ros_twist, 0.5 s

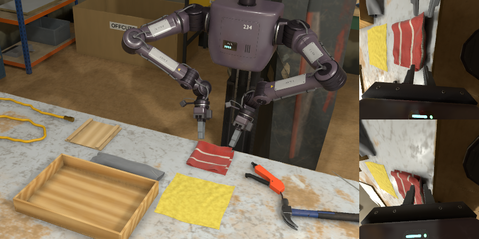R 358 -64 45, 54 23 -81, -83 -1 -56, 22. L 356 76 44, 55 -19 -81, -83 0 -56, 22. Base. Camera 1888 413 1114, -80 -30 -53, -37 93 3

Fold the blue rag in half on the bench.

right_twist: {linear: {x: 0.027, y: -0.005, z: 0.063}, angular: {x: -0.11, y: 0.22, z: 0.22}}
right_gripper: {position: 0.040}
left_twist: {linear: {x: -0.016, y: 0.006, z: 0.063}, angular: {x: -0.05, y: 0.26, z: 0.22}}
left_gripper: {position: 0.040}
cmd_vel: {linear: {x: 0.000, y: 0.000}, angular: {z: 0.000}}
